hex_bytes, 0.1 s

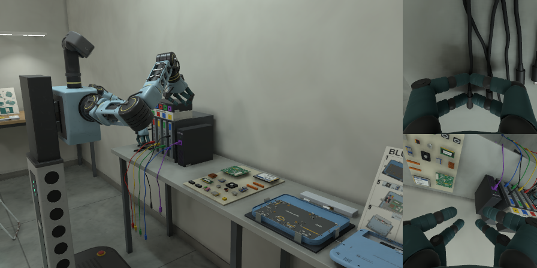R -77 202 1381, 28 85 45, -85 -1 53, 36, tips 19 -26 111, 19 26 111, -19 18 131, -19 -19 131. L -379 562 1952, 0 100 0, 50 0 -87, 0, tips 19 6 108, 19 -7 109, -19 -10 108, -19 10 108. Base. Camera 1324, 0 24 97, 100 1 0

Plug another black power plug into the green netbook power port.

800800800800800800AC5800800800800800800800800800800800800800800800800800800FFF800800800800800800800800800800800800800800800
